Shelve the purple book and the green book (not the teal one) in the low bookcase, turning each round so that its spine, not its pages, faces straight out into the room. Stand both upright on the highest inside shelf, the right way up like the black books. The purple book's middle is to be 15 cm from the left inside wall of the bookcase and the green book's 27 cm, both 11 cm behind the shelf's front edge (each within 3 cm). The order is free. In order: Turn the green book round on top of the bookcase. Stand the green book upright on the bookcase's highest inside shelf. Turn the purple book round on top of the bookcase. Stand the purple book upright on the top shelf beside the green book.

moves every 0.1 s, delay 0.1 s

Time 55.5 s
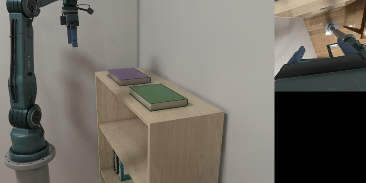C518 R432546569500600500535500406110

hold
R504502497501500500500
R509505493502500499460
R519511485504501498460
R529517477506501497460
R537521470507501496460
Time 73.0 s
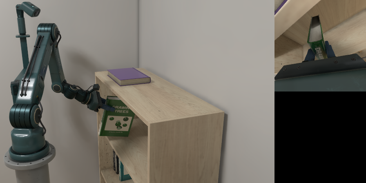C518 R476628592584541534528520406032

R524510520485494482500
R519512512492497489500
R513513505496499495500
R507510501
R503508500
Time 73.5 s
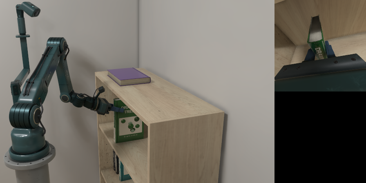C518 R484633598589532534536500407032

R501507499
hold
hold
R501508499500500501520
hold
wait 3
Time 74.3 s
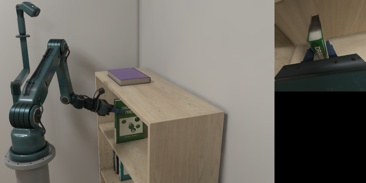C518 R484635598589532534535500407052

hold
R499500499500500500524
R493499497499500501500
R485498494499499502500
R475493490499496507500
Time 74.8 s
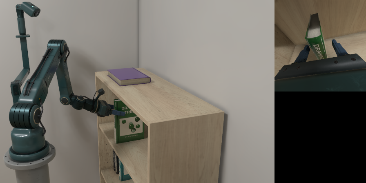C518 R482635597588533534536500407076

R469487486498494513460
R468477487497493517460
R470471489496493518460
R472465491495493517460
R476460493493494516460
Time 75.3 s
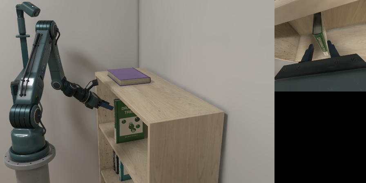C518 R468625592574554540545506411037

R478456496491494515464
R481449498489491515500
R484445500487487515500
R494449505487483513500
R505457509488480510500
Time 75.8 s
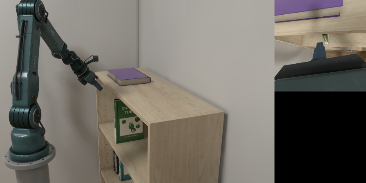C518 R458601590550577539557504418000

R519466514489476507500
R528471517491473506500
R527481514493477504500
R519488509496484502500
R509496505498492501500
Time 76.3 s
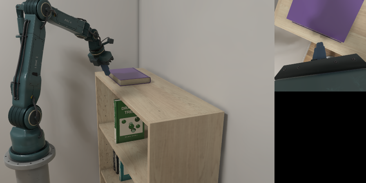C518 R469585597525588540585500448000

hold
hold
R500500500
hold
R499503501
R499512502500499500500
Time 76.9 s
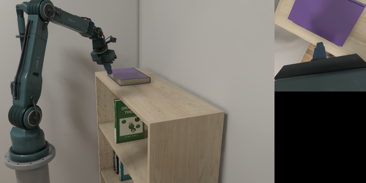C518 R469586598523588541587500450000

R500520504
R505524504500500500500
R513521504500502500500
R524512503500505500500
R530504502500506500500
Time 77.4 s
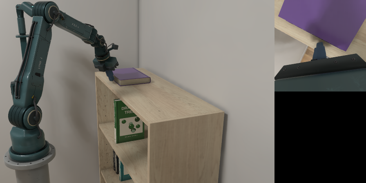C518 R474595599524589540586500449000

R530500501500505499500
R520497500500503499500
R507490498
R498482497
R494475500
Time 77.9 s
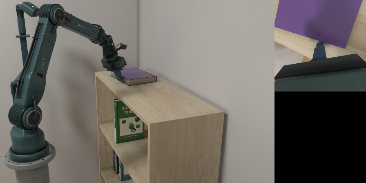C518 R481592599526589539583500444000

R494474508500498500500
R492477520500496500500
R489484534500495500500
R487492548501494500500
R485498558501492500500
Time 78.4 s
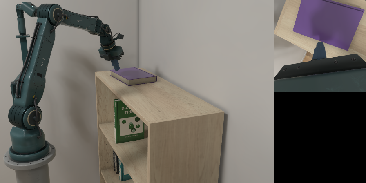C518 R477582612524588540586500450000

R485503563501492500500
R485506563501492499500
R486508560502493499500
R488507550503494499500
R491506536503496499500
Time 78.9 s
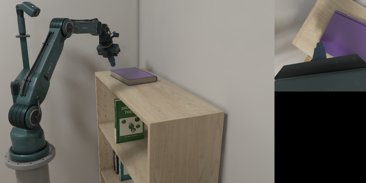C518 R470585641519587545592500461000

R495503521
R498501509501499500500
hold
R500500500
hold
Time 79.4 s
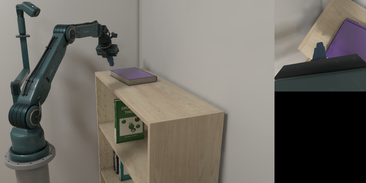C518 R469585647518586547593500463000

R500501500
R500507501
R500516502
R501522499
R503523493
R504515482501502500500
